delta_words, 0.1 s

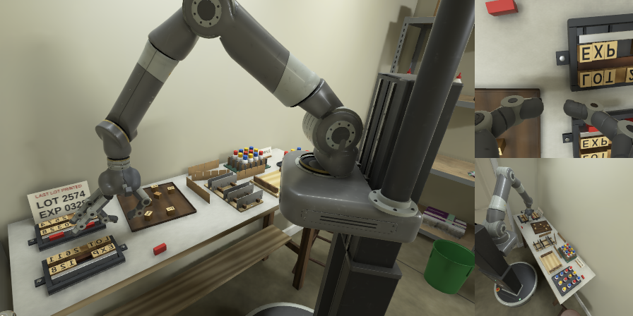R -324 507 661, -3 100 -6, -84 -6 -53, 24, tips 0 -25 158, 30 125 157, 0 23 160, -30 124 157. Base. Camera 571, 2 39 92, 100 -6 0

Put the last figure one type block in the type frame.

R right 20 down 2 away 38 tipaway 1 ccw 21t500500500i500500501m500499500r500500500 B500500500
